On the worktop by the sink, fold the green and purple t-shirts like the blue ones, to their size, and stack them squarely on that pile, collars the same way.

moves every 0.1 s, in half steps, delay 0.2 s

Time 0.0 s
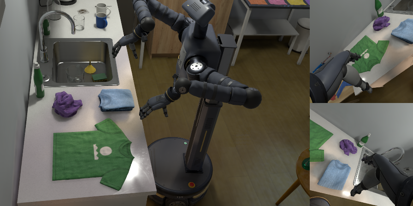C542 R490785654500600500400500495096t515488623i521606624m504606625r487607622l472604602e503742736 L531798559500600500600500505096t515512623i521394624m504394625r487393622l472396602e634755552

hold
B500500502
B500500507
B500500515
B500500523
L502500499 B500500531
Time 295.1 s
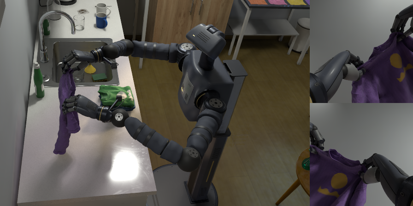C542 R430750564434561456449421467000t516547621i521559626m504556624r488553622l473555609e489778664 L439758516421557522558581494000t518456622i522441626m504444624r487448621l472445609e561771472

R498500501500496500500 L499492489490504498500e507458505
L499496494495500498500
hold
R499500503
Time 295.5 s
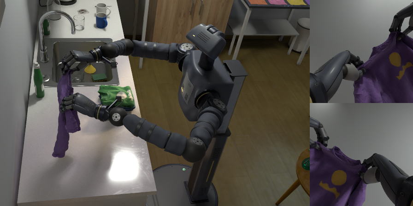C542 R430751563436561454450421465000t516547621i521559626m504556624r488553622l473555609e489778665 L439755514423561520559579485000t518456622i522441626m504444624r487448621l472445609e563758473

hold
hold
hold
hold
hold
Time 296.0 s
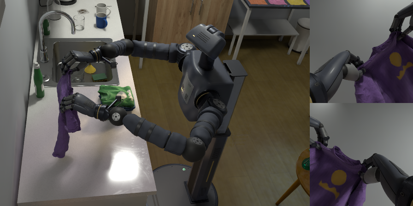C542 R430751563436561454450421465000t516547621i521559626m504556624r488553622l473555609e489778665 L439754514423561520559579485000t518456622i522441626m504444624r487448621l472445609e563758473

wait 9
R499500507497502499500 L501498506
R502502513493504499500 L501492511500496500500
R502506519488506499500 L502486517500492500500
R502508523484508499500e504528518 L500480522500490500500
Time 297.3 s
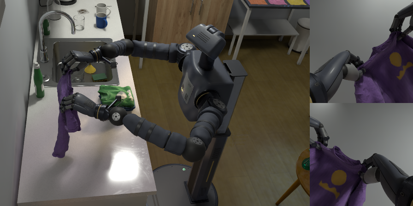C542 R430751563436561453450421465000t516547621i521559626m504556624r488553622l473555609e489778665 L439754514423561520559579485000t518456622i522441626m504444624r487448621l472445609e563758473

R502510528479510499500 L500476527501490502500
R504510531477510498500 L500472531501488502500
R504514531475510499500 L500470531501486502500
R505514529475510499500 L501470533501486502500
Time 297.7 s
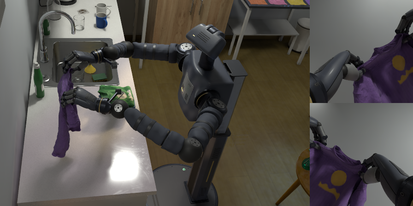C542 R430752567434556450448418477000t516547621i521559626m504556624r488553622l473555609e490784667 L438750518422561515560580489000t518456622i522441626m504444624r487448621l472445609e560760474

R506514526477510498500 L501472530500486504500
R507514523477510498500 L502472532500488504500
R508514521475510499500 L501472533501488502500
R509514518475510499500e512540492 L501474533501486502500
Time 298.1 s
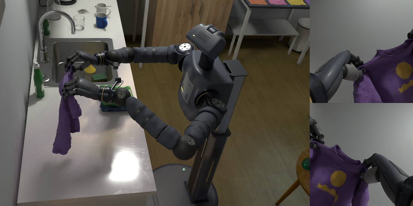C542 R431754573431548446446416494000t516547621i521559626m504556624r488553622l473555609e492795669 L438745524420560508559580494000t518456622i522441626m504444624r487448621l472445609e555760476

R508514516477512498500e512536492 L500474536499486503500
R509514514477510498500 L501476538499486503500l500501500
R512514510475510499500 L501478535499486503500
R512516505475510499500 L501482535499488503500
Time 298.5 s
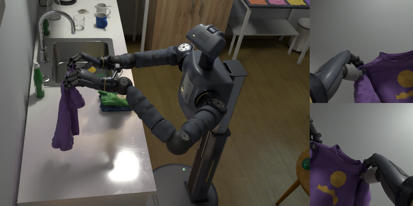C542 R432757577427539443445417513000t516547621i521559626m504556624r488553622l473555609e494804668 L438739531418558500558581500000t518456622i522441626m504444624r487448621l472445609e549757481

R512516503477510498500 L500482536499488503500e473476531
R512514501477510498500 L501482538499486503500
R512514501475510499500 L501482539499486503500
R512514503475510499500e515530472 L500484540499486503500
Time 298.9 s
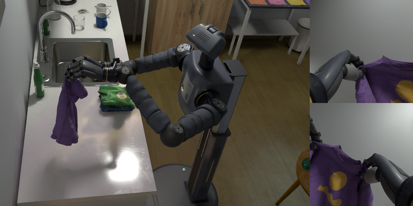C542 R435760579423528442446423534000t515547621i521559626m504556624r488553622l473555609e498813663 L438734539418556491556583506000t517456622i522441626m504444624r487448621l472446609e543753487

R513514500477510498500 L499484538499488503500
R515514499477510498500 L500484540499488503500
R513516500475510499500 L500484540499486503500
R513516498475510499500 L500486540499486503500e475476545
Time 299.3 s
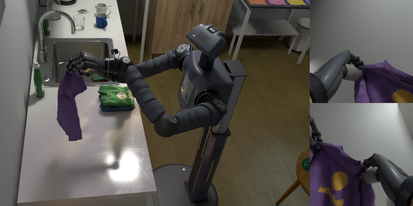C542 R437763579419519444448432552000t515547621i521559626m504556624r488553622l473555609e502820657 L438731547418555483553584511000t517456622i522442626m504444624r487448621l472446609e536749495

R514514497477510498500 L500486542499488503500e478476546
R514514497477510498500 L500488542499486503500e477480549
R516516497475510499500 L500490542499486503500e477482553
R516516497475510499500 L500488540499488503500
